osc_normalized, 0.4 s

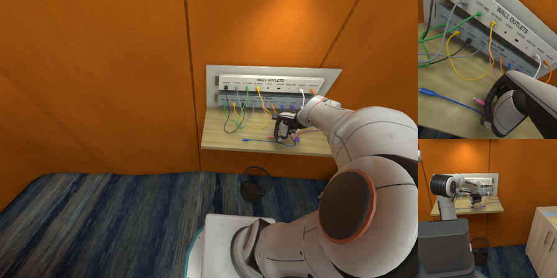R 522 -150 892, -3 4 -100, 98 -18 -3, 0, tips 25 57 154, 27 77 156, 9 62 94, -14 59 84, -30 58 76. Base. Camera 19 161 1418, 67 4 -74, 7 -100 0

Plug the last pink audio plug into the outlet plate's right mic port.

[0.003, 0.000, -0.015, 0.000, 0.000, 0.000, 1.00, 0.000, 0.000, 0.000, 0.000, 0.000, 0.000, 0.000, 0.003, -0.007, 0.001, 0.010, -0.007, -0.006, 0.008, -0.015, 0.000, 0.000, 0.000]
